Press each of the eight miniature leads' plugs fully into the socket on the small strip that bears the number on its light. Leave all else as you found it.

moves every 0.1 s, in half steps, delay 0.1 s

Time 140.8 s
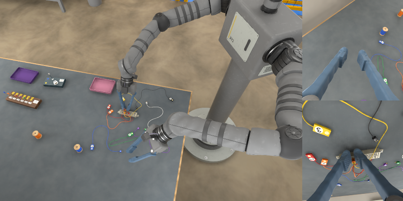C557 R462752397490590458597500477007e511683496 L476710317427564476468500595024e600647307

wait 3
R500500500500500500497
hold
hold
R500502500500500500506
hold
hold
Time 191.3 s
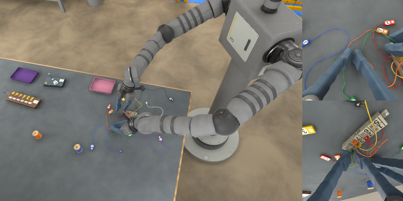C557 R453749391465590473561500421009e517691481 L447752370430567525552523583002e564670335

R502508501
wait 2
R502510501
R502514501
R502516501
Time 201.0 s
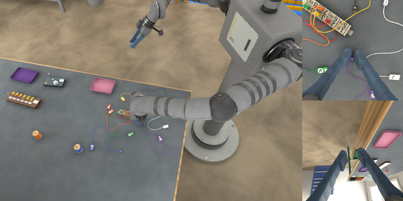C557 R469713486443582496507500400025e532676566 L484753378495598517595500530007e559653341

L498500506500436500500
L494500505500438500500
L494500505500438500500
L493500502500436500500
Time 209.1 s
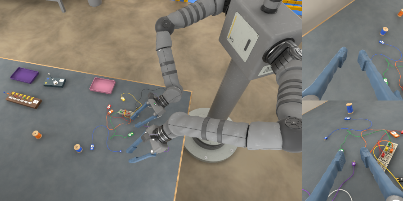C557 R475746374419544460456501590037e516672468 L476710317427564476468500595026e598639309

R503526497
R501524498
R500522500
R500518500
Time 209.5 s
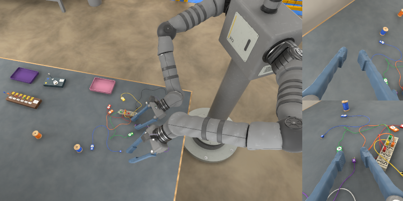C557 R475751373418544464460501592023e518676465 L476710317427564476468500595026e598639309

R500510500
R500510500500500500500
hold
hold
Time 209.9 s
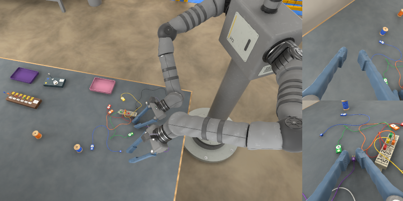C557 R475752373417543464460500592016e518677465 L476710317427564476468500595026e598639309

hold
hold
R500510500501500498492
hold
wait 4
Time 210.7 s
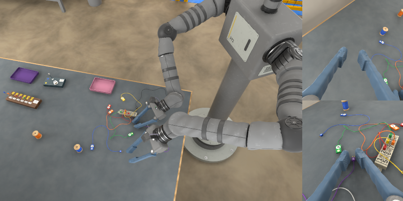C557 R475752373417543464460500592007e518677465 L476710317427564476468500595026e598639309

hold
hold
R500486500
R496462499
R486426498499500498500e484444512
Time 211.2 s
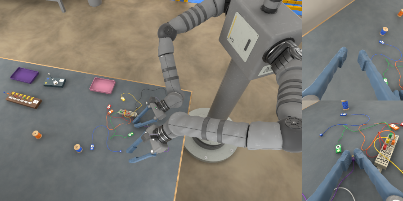C557 R475751373418544464460500592007e517675466 L476710317427564476468500595026e598639309

R475408499495502496500e480430519
R465416500485504487500
R460438502475506480500
R456460506468508474500
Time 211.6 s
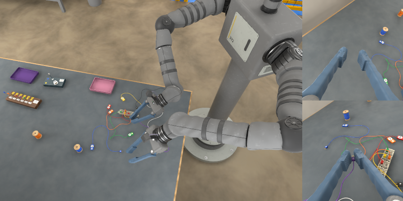C557 R470736373419546462461507592007e514665471 L476710317427564476468500595026e598639309

R456476507467508471500
R455484511467508471500
R455488516469510470500
R457492518469510470500
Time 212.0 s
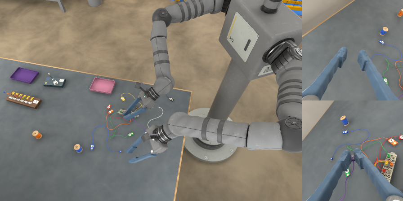C557 R462732375426551457470532590007e510663480 L476710317427564476468500595026e598639309

R458492521472512468500
R459496523472512468500
R459496525472512468500
R461498526474514467500
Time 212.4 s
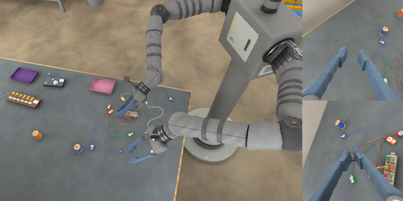C557 R455730378433557453486553584007e509663488 L476710317427564476468500595026e598639309

R460498528474514467500
R465498525474514467500
R466500529477516466500
R468500528479516464500
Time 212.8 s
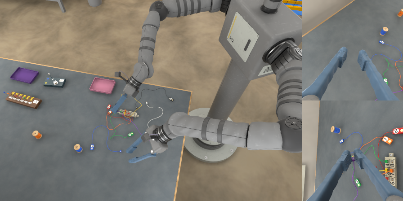C557 R448730383441562449505566575007e508663494 L476710317427564476468500595026e598639309

R470498529479518464500
R473500527481520465500e498488514
R475500528481520465500e498490512
R477500527483520466500
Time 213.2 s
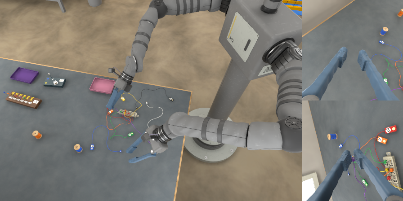C557 R442730388450568447529571564007e507662497 L476710317427564476468500595026e598639309

R480502525486520464500
R484502524486522464500
R489504522488524465500
R491504522488524465500
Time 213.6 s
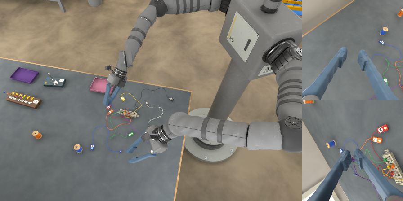C557 R439730393458573446553568551007e507662498 L476710317427564476468500595026e598639309

R494502521490524465500
R496504520492524464500
R500504519492526464500
R505504516494526465500
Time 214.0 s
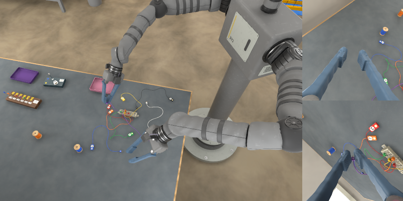C557 R438731397467578447574556537007e507664497 L476710317427564476468500595026e598639309

R508502515495528467500
R513504512495528467500
R515504511497530468500
R520504510500530466500
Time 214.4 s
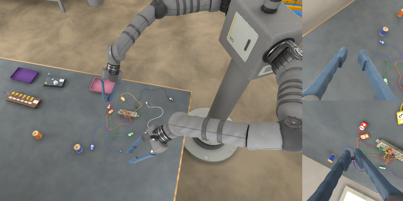C557 R439732400475583449589540521007e507663496 L476710317427564476468500595026e598639309

R525504508500530466500
R530506503501530469500e500484487
R535508500503532470500e500482487
R543510496505532470500e500482487
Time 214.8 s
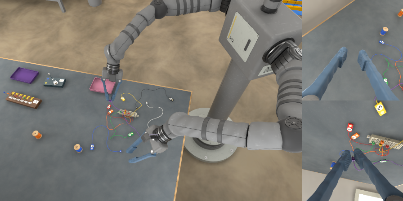C557 R444733401483587453598521502007e507661494 L476710317427564476468500595026e598639309

R548516494504532472500e502486488
R552534489506530475500
R551550482504526478500
R538556484504516487500
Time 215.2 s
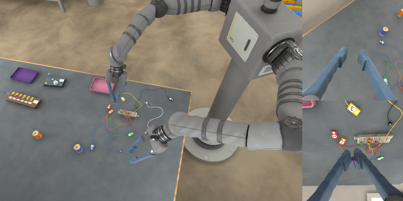C557 R453737399489590459598504483007e508660492 L476710317427564476468500595026e598639309

R522550490
R508534494501502498500
hold
hold
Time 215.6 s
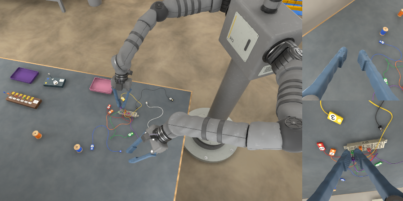C557 R457745397491591460597500478007e508663489 L476710317427564476468500595026e598639309

hold
hold
R500502500
R499510504493500502500
R496520505489500503500
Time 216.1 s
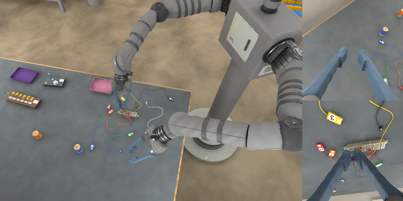C557 R457745397491591460598500478007e508664490 L476710317427564476468500595026e598639309

R496524507
R499520502
R500514500
R500512500
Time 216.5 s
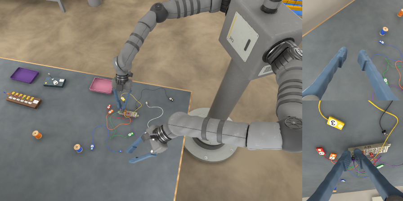C557 R456749398490589456598500478007e508667493 L476710317427564476468500595026e598639309

R500510500
R500508500
R500508500
R500508500
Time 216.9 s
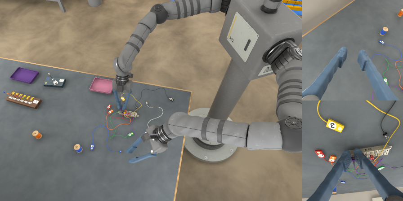C557 R456750398490589456598500478007e508668493 L476710317427564476468500595026e598639309

hold
R502508501
hold
hold
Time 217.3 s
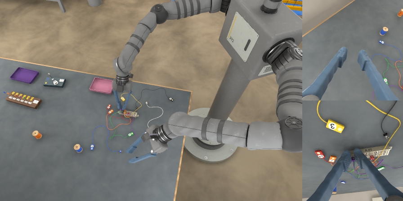C557 R456751398490589455597500478007e508668493 L476710317427564476468500595026e598639309

hold
R500500500500500500500
hold
hold
